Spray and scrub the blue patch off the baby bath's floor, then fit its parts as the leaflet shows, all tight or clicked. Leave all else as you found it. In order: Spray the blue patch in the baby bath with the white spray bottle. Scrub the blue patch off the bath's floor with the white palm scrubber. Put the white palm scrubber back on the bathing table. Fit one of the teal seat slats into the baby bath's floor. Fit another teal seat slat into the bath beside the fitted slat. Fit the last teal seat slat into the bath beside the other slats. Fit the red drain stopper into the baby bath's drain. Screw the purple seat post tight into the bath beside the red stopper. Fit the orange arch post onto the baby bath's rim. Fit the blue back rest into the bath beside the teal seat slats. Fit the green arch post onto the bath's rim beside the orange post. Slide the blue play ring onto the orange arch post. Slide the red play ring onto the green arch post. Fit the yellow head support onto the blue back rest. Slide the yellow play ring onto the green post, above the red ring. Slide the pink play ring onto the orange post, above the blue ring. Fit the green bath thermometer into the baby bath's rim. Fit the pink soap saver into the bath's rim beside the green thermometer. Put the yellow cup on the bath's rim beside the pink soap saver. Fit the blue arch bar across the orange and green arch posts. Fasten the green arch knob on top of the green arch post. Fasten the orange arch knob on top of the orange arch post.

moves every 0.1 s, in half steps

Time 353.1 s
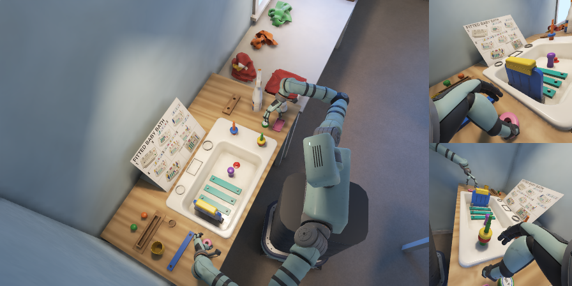C561 R557840467511590458404499472056t513505605i518573605m504573606e642824480 L465860310533588534572500430060t513497604i518425605m504424605e527804242

R555516547
R531512525
R511506506
hold
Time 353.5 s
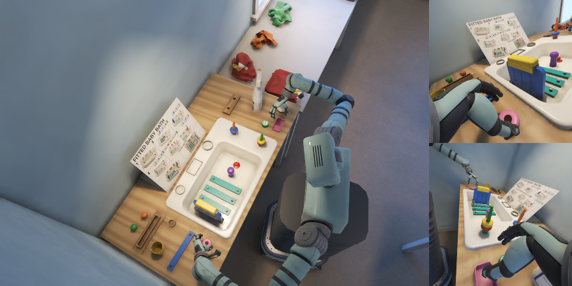C561 R564842473512590458404499471056t513505605i518573605m504573606e647824477 L465861309532588534573500431060t513497604i518425605m504424605e527804242

hold
L502502498
hold
R502502500
R502504500
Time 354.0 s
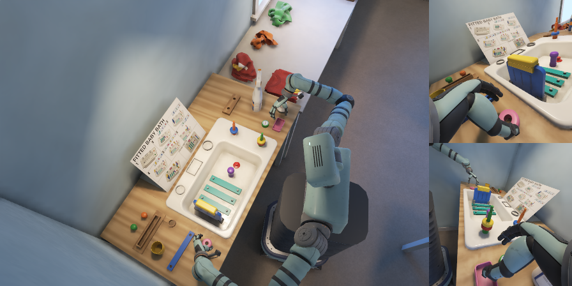C561 R564842473512590458404500471056t513505605i518573605m504573606e647824477 L465861309532588534573500431060t513497604i518425605m504424605e527804242

hold
hold
hold
L502522498
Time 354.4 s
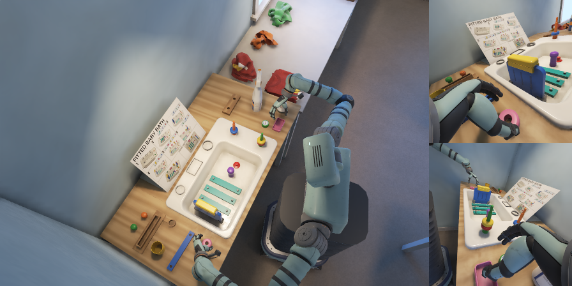C561 R564843473512590458404500471056t513505605i518573605m504573606e647824477 L465861309532588534573500431060t513497604i518425605m504424605e527804242

L502542498t500495500i500504500m500503500
L500546498t500493500i500506500m500505500
L500540498i500506500
L502522498t500494500i500506500m500505500
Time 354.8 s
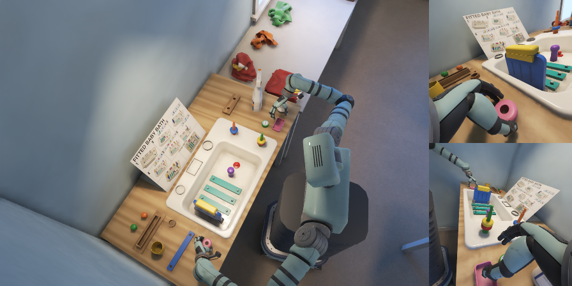C561 R564843473512590458404500471056t513505605i518573605m504573606e647824477 L465870309533588534573500431049t513491604i518430605m504429605e526809243

L502508500t500495500i500506500m500505500
Li500505500m500505500
Lt500496500i500505500m500505500
Lt500501500i500500501m500505500
Li500499500m500505500
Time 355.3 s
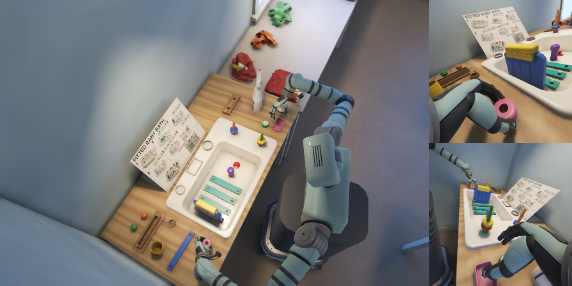C561 R564843474512590458404500471056t513505605i518573605m504573606e647824477 L465871309532588534573500431040t513488604i518436605m504434605e526810243

Lt500496500i500502500m500501500
Lt500488499i500506499m500501499
Lt501483498i499509499m500502499
Lt501488499i499507499
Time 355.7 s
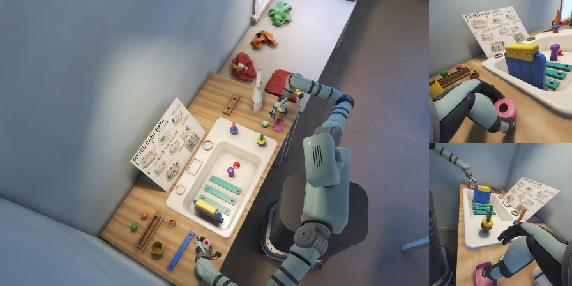C561 R564843473512590458404500471056t513505605i518573605m504573606e647824477 L465871309532588534573500431038t513486604i518436605m504434605e526810243

Lt501488498i499509499m500506499
Lt501489498
L502498500
L505476505m500505499
L507452514
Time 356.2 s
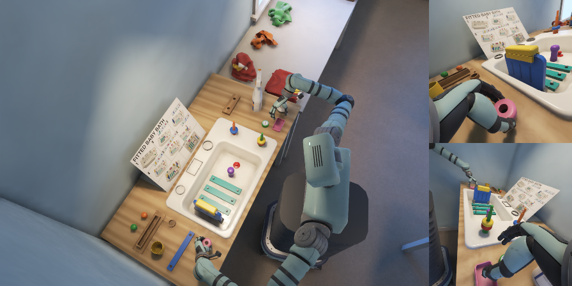C561 R564843473512590458404500471056t513505605i518573605m504573606e647824477 L465868310532588534573500431038t513486604i517437606m504435605e526808243

L512438537
L520432560502500500500t501486498i500508498
L522430570
L523432572e482460517
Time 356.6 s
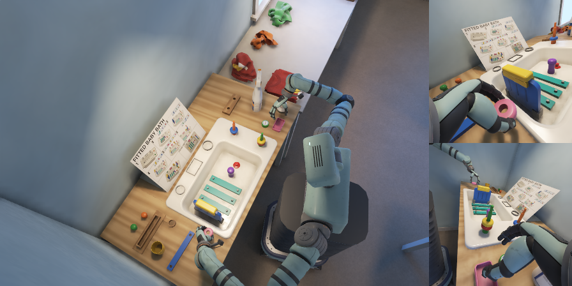C561 R564843473512590458404500471056t513505605i518573605m504573606e647824477 L468855319532588534573500432038t513486604i518437605m503435605e525801244

L523434572
L522436568
L519446555
L514460540
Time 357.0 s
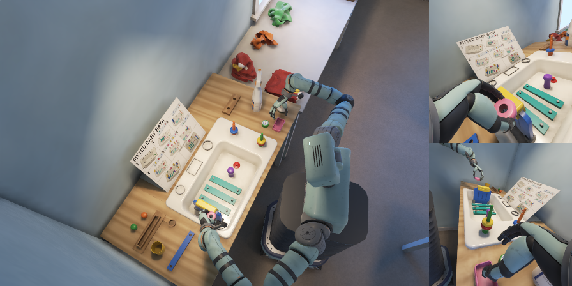C561 R564843474512590458404500471056t513505605i518573605m504573606e647824477 L473839336532588534573500432038t513486604i518437605m503435605e521794248

R502500498 L508480522t500488498i500507499
Lt500490498i500506499m500504499
hold
hold
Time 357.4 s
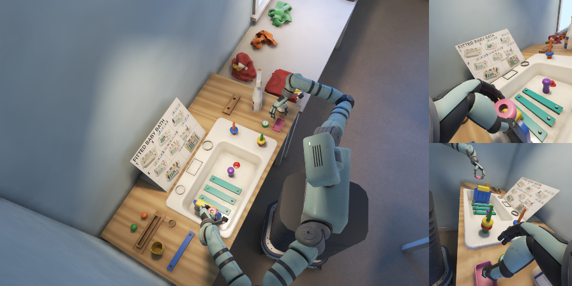C561 R564843474512590458404500471056t513505605i518573605m504573606e647824477 L473837339532588534573500431038t512486604i518437605m503435605e520793249

Lt501490499
L502500498
B500498493
B500495479
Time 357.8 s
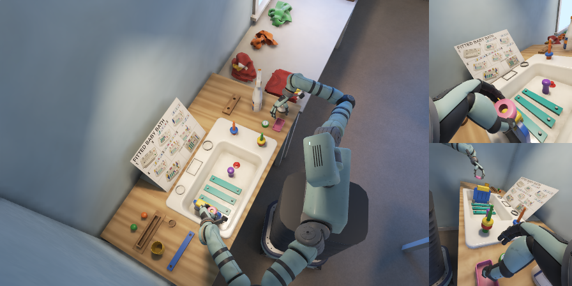C561 R565842474512590458404500472056t513505605i518573605m504573606e648824477 L473836340532588534572501431038t512487604i518437605m503435605e519793250

B499492465
B499490453
B499488443
B499486435
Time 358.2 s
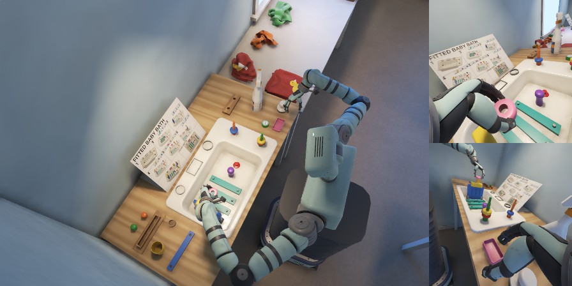C561 R584842483506590457401500486056t513505605i518573605m504573606e666824474 L474836363537588530562500421038t512487604i518437605m503435605e507793267

B499484430
B498484429
B498485431
B499486436
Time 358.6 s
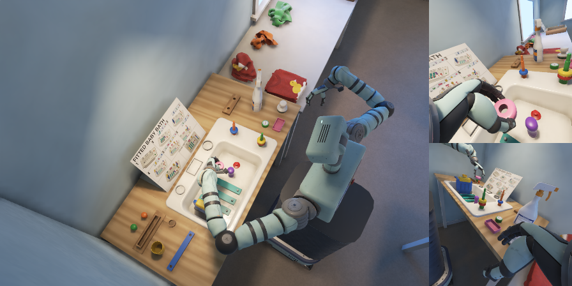C561 R618843492495590457401500510056t513505605i518573605m504573606e693824464 L483836402543588520541500409038t512487604i518437605m503435605e493793297

B499488443
B499490454
B499493467
B500496481
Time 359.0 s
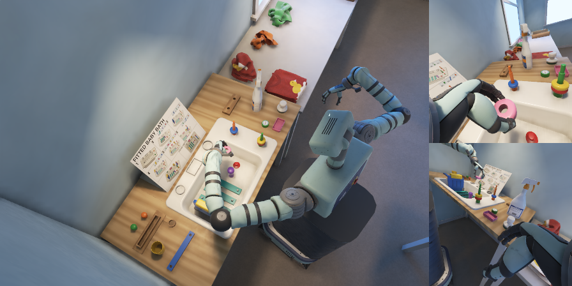C561 R637843492490590458403500523056t513505605i518573605m504573606e709824455 L492836421545588514529500404038t513487604i518437605m503435605e487793318

hold
hold
hold
hold
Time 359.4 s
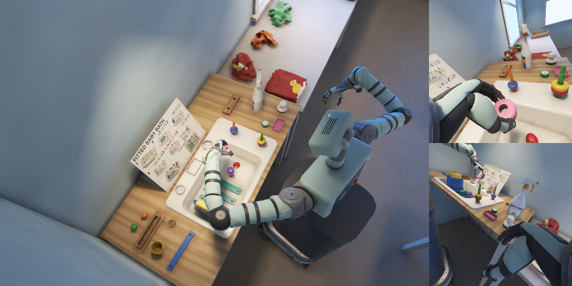C561 R637842492490590458403500523056t513505605i518573605m504573606e710824454 L491837421545588514529500404038t513487604i518437605m503435605e487793320

hold
L504474509500504500500
L505448524500508500500
L510440547500510500500
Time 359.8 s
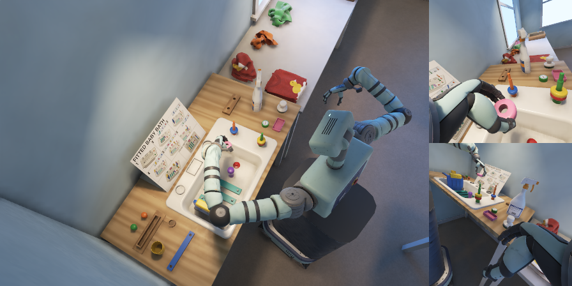C561 R637842492490590458403500523056t513505605i518573605m504573606e710824454 L492829425546588512525500403038t513487604i518437605m503435605e486791323

L515444573500512500500
L518464590500514500500
L519486600500512500500
L521498603502512502500t501487498i499507499m501504499
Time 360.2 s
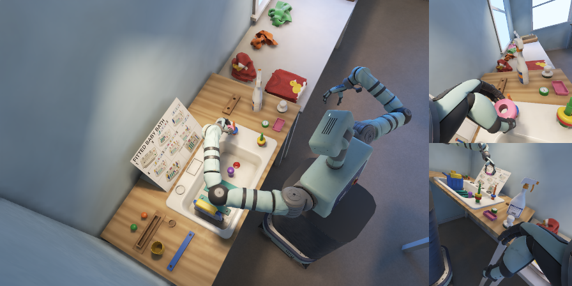C561 R637843492490590458403500523056t513505605i518573605m504573606e710824454 L496822446547588506515499401038t513487604i518437605m503435605e485791344

L521504603502512502500t501486498i499508499
L520518598502512500500t501485498m501505499e527514612
L518534588502512500500m500505499
L511546562502508502500
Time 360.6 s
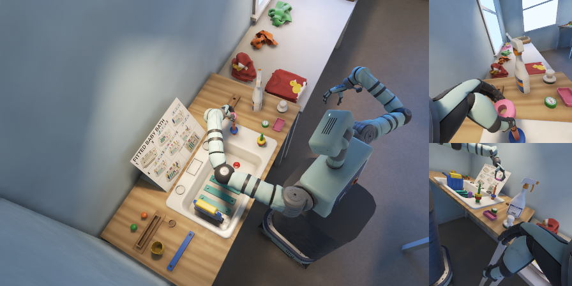C561 R638843492490590458403500523056t513505605i518573605m504573606e710824454 L500827467547588502505499400035t513484604i518438605m504435605e491795369

L507550536502506502500t501486497i499509498m500507499
L503532513
L500512500
L499502496t500491499i500504500m500506499
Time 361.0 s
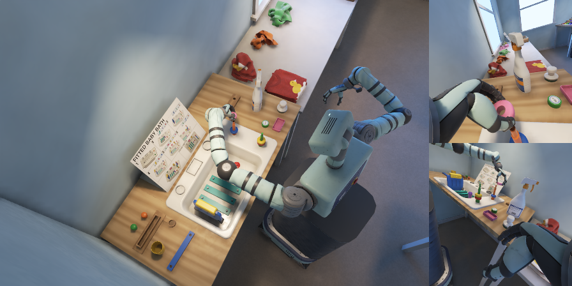C561 R637842492490590458403500523056t513505605i518573605m504573606e711824454 L501832470547588501503500400034t513484604i517440605m504436606e493799375

hold
hold
Lt500490498i500505499
hold
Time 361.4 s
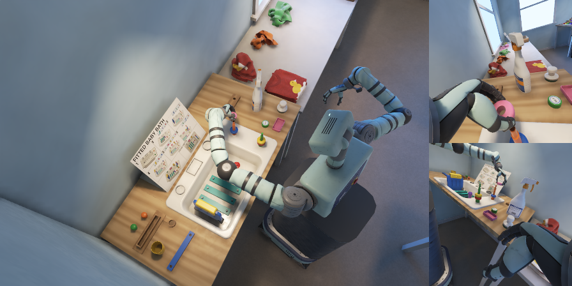C561 R638843492490590458403500523056t513505605i518573605m504573606e711824454 L501832470547589501503500400035t513485605i517439605m503436606e493799374

hold
L503502484
L508504473502500502500
L509506469501500504500
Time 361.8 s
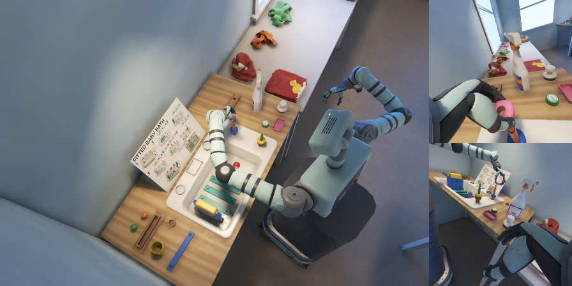C561 R637843492490590458403500523056t513505605i518573605m504573606e711824454 L502833467545589502503501400035t513485604i517440605m503436606e492799371

L506510473
L504520482t500489498
L502528492
L500528498
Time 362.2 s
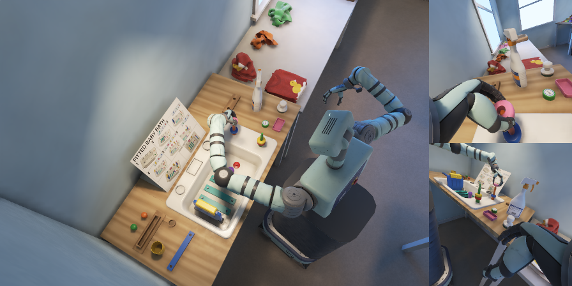C561 R638843492490590458403500523056t513505605i518573605m504573606e710824454 L502837464545589502503500400034t513484604i517440605m503436606e490801367

L500524498
L501514496
hold
hold
hold
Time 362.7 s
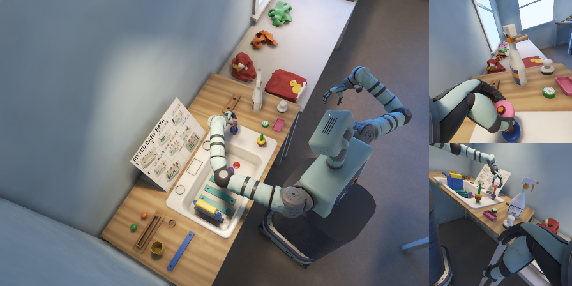C561 R638843492490590458403500523056t513505605i518573605m504573606e711824454 L502840464545589502503500400034t513484604i517440605m503436606e490803367

hold
L498502498500500502500
L498502498501500504500
hold
L501502496
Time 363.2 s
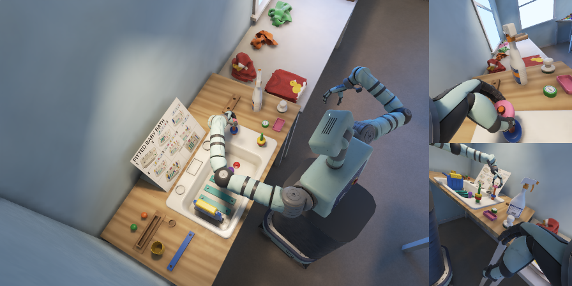C561 R637843492490590458403500523056t513505605i518573605m504573606e710824454 L502840464543590502503501400034t513484604i517440605m503436606e490802367

L501506496
L500510498
L500512498
L501512496
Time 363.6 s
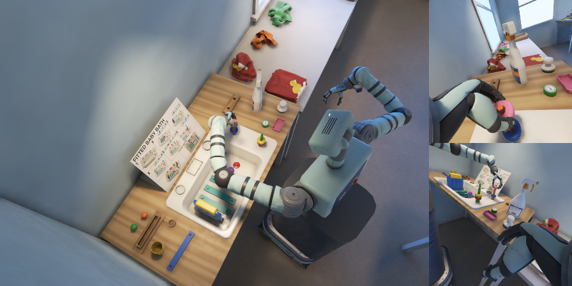C561 R638843492490590458403500523056t513505605i518573605m504573606e710824454 L502841464543590502503501400034t513484604i517440605m503436606e490803367

L501512496
L500512498
L500508498
hold
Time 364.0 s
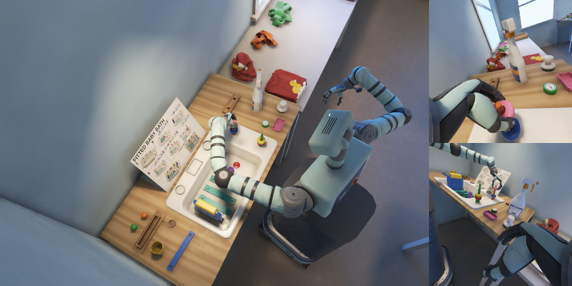C561 R637843492490590458403500523056t513505605i518573605m504573606e710824454 L502844465543590502503501400034t513484604i517440605m503436606e490805367

hold
L501518496
L501536496e503512505
L498544498e503516503
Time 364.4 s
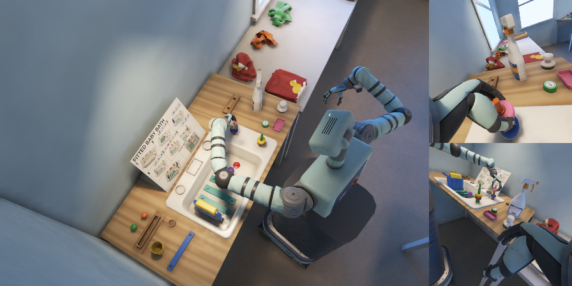C561 R638843492490590458403500523056t513505605i518573605m504573606e710824454 L502846464543590502503501400034t513484604i517440605m503436606e490806367

L498544498
L501538496
L501528496t499492499i500504500m500504499
Lt500497500i500501500m500502500
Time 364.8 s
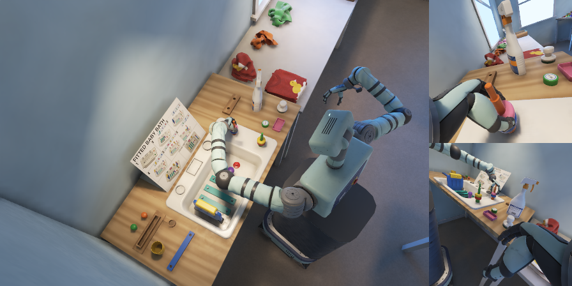C561 R637843492490590458403500523056t513505605i518573605m504573606e710824454 L502856464543590502503501400035t513484604i517439605m503436606e491811368

Lt500501500i500499500m500499500
Lt500501500
Lt500502500i500498500m500498500
Lt500502500i500497500m500497500
Lt500506500i500493500m500494500
Lt500508500i500489500m500492500
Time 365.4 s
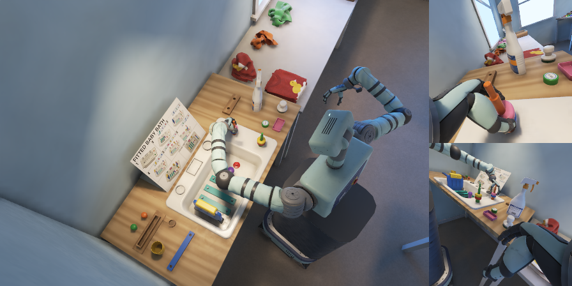C561 R637843492490590458403500523056t513505605i518573605m504573606e710824454 L502856464543590502503501400042t513488605i518435606m503432606e491811368

L498496498
L490476498m500497500
L484454497500498502500
L500432500499492506500t500502500i500499500m500499500
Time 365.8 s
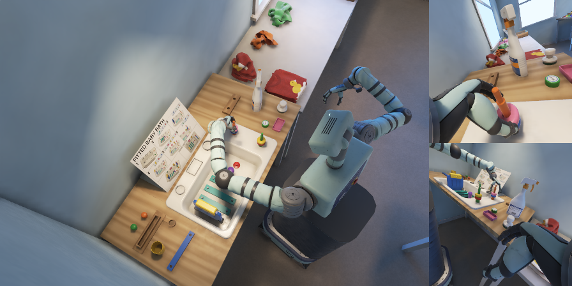C561 R637843492490590458403500523056t513505605i518573605m504573606e710824454 L500850464543590502504501400056t512495605i518427606m503426606e490808368

L522418505498484508500i500499500m500499499
L541414509497478512500
L555418512497476514500e512400511
L568432517497474516500e524400522
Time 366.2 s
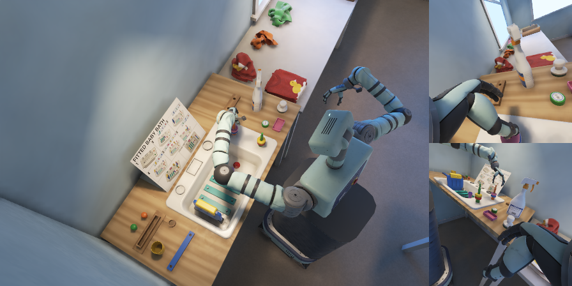C561 R638843492490590458403500523056t513505605i518573605m504573606e711824454 L508832467534594506519500402058t512496605i518426606m503425605e491790368

L580448519495472515500e535414536
L589474523495472515500e547424549
L591500524495472513500e558440564
L586528520493470513500e563462571
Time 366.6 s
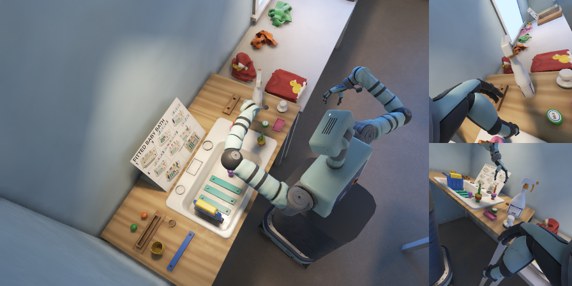C561 R638843492490590458403500523056t513505605i518573605m504573606e710824454 L527826473521597508539500408058t512496605i518426606m503425605e501773378

L572556517493470515500e564484573
L556574514493472513500e563498569
L545588510492474510500e563518571
L539590508491474512500
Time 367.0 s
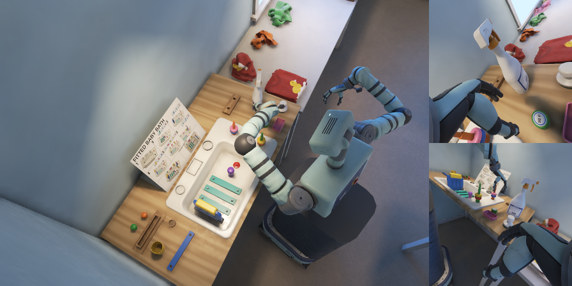C561 R638843492490590458403500523056t513505605i518573605m504573606e710824454 L540841476509599505558499419058t512496605i518426606m503425605e515772393

L539590508491474512500
L536580506494478509500
L528562504496482507500
L514534501497490505500
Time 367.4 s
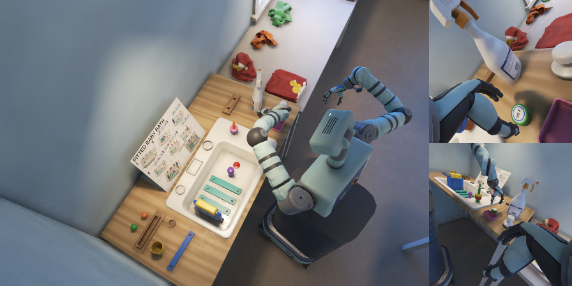C561 R638843492490590458403500523056t513505605i518573605m504573606e710824454 L547858478501600500572500430058t512496605i518426606m503425605e528781405

hold
hold
hold
hold
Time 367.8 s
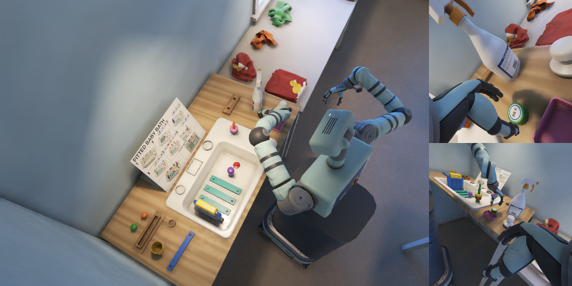C561 R637843492490590458403500523056t513505605i518573605m504573606e710824454 L547860478500600500572500431058t512496605i518426606m503425605e529781406

hold
L500522498
L500542500t500497500i500501500m500503500
L500546500t500495500i500504500m500505500
